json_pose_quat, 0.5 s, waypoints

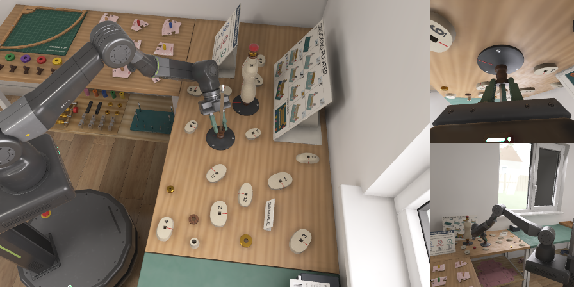R 735 -131 59, -8 -64 -77, 99 -13 0, 27. Base. Camera 337 -753 1096, 28 46 -84, 87 -50 1
{"arm": {"position": [0.735, -0.131, 0.059], "rotation": [0.226, 0.706, 0.621, -0.255], "gripper": 0.027}, "base": [0.000, 0.000, 0.000]}

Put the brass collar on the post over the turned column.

{"arm": {"position": [0.736, -0.126, 0.064], "gripper": 0.041}}
